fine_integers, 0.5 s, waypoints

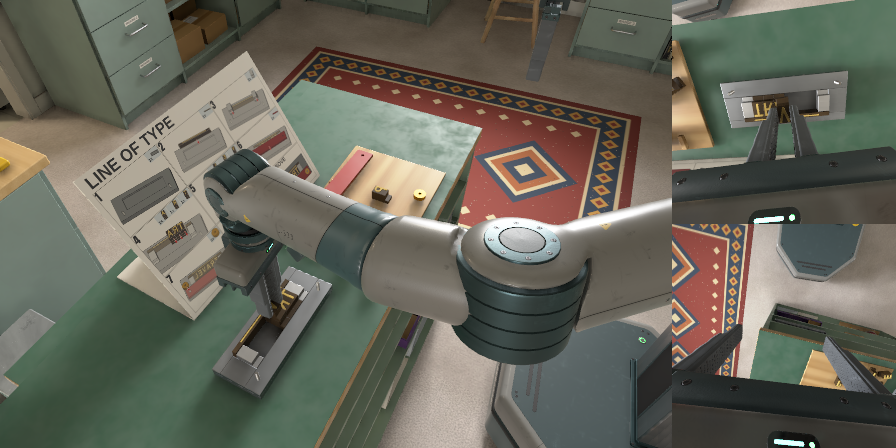R 425 -174 1095, 0 0 -100, 0 100 0, 128. L 729 424 930, 0 -1 -100, 7 100 -1, 19. Camera 450 789 1604, 27 -62 -74, -93 -37 -3
42469,-17366,109464,-12,-31398,24,12800,72890,42378,93020,-1148,-31353,110,1915

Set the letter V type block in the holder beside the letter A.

42483,-17397,109497,-3,-31410,20,12800,73088,43925,91978,-1892,-31382,30,15
